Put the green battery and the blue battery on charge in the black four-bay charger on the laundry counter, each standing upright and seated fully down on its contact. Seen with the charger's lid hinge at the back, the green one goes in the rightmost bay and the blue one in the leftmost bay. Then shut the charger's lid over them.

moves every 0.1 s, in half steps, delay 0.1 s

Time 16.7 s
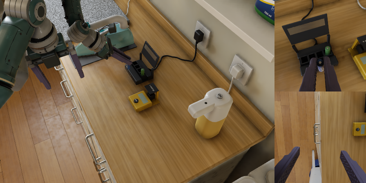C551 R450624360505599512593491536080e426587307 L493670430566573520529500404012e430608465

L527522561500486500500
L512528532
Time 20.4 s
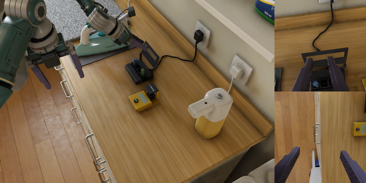C551 R450624360505599511593491536080e426587307 L509659437562573530544500410028e436606460

L559530506
L522542499501498498500
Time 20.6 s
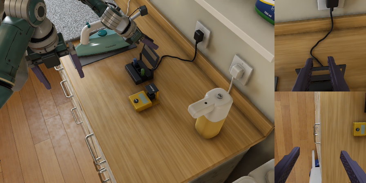C551 R450624360505599511593491536080e426587307 L517662438561573532546500411028e440609456

L486530491
L463508480
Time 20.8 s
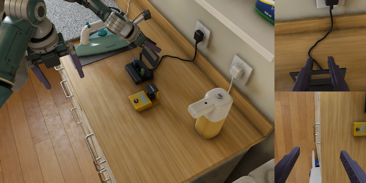C551 R450624360505599511593491536080e426587307 L516665437561572532546500411028e440610455

L446502472
L437514469
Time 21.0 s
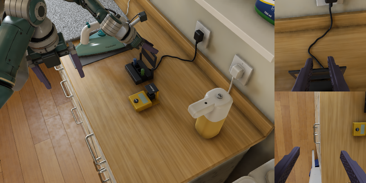C551 R450624360505599512593491536080e426587307 L513664435562572532546500411028e439610456

L441524470
L449532475
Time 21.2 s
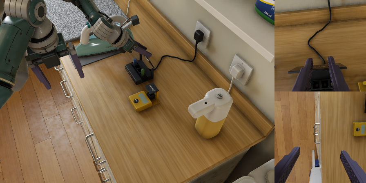C551 R450625360505599512593491536080e426587307 L505667431561572532546500411028e437611457

L461536479
L475536487
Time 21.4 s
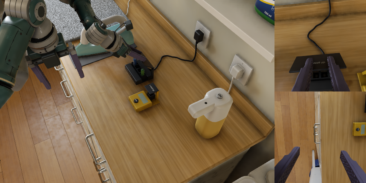C551 R450624360505599512593491536080e426587307 L501670429561572532546500411028e437613457

L488530493
L492526497
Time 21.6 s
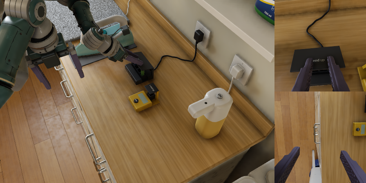C551 R450624360505599511593491536080e426587307 L499674428561572532546500411028e436615456

L492522497
L492520497
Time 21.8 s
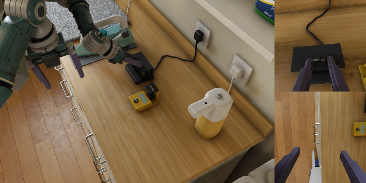C551 R450624360505599512593491536080e426587307 L499675428562572532546500411029e436616455

L492516497
hold
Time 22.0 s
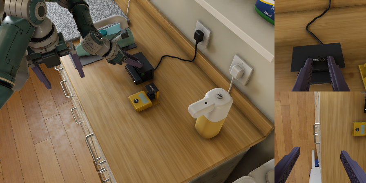C551 R450624360505599512593491536080e426587307 L499675428562571532546500411029e436616455

hold
L491498497
L486478493499500504531
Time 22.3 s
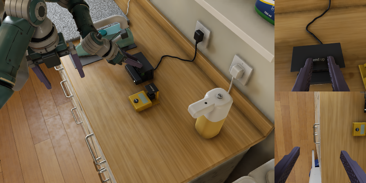C551 R450624360505599512593491536080e426587307 L499675428562571532546500411029e436616455

L480446491
L475424487
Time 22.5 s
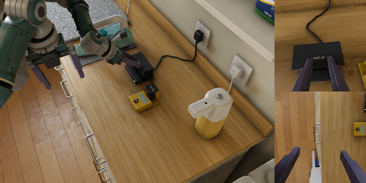C551 R450625360505599511593491536080e426587307 L497672427561572532546500411028e436614457

L466422483
L459428479
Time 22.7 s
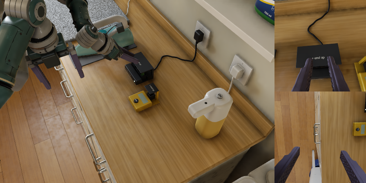C551 R450624360505599512593491536080e426587307 L494664426561572532546500411034e436612458

L466444483
L479462488
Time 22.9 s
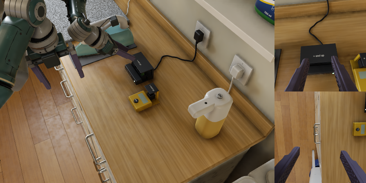C551 R450624360505599512593491536080e426587307 L489657423562572532546500411052e437610458

L489482494
hold
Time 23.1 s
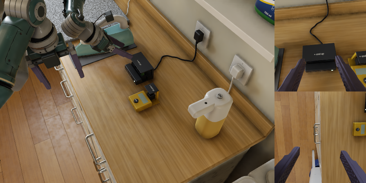C551 R450624360505599512593491536080e426587307 L487654422561572532546500411060e438610457

hold
hold
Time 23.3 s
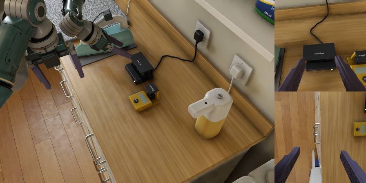C551 R450624360505599512593491536080e426587307 L487653422561572532546500411060e438610457

hold
hold
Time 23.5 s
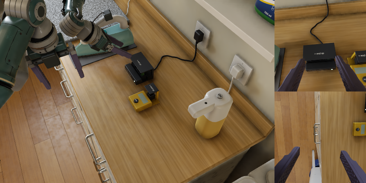C551 R450624360505599512593491536080e426587307 L487653422561572532546500411060e438610457

hold
hold
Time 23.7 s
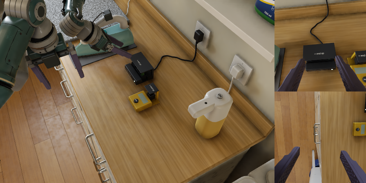C551 R450624360505599512593491536080e426587307 L487653422561572532546500411060e438610457

hold
hold
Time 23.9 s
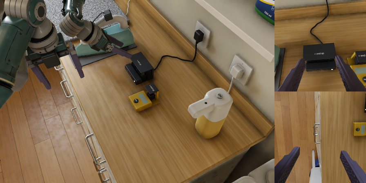C551 R450624360505599512593491536080e426587307 L487653422561572532546500411060e438610457

done
